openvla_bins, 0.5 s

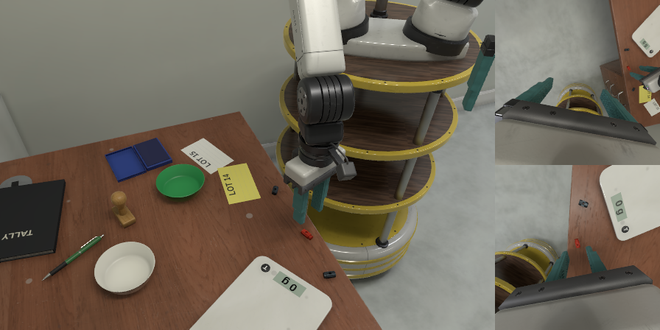R 122 90 818, 0 74 67, -77 43 -48, 41. L 420 -96 655, 0 75 66, -98 -13 15, 110. Camera 686, 0 -75 -66

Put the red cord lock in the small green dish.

130 143 137 128 127 126 94 128 128 128 128 128 128 255
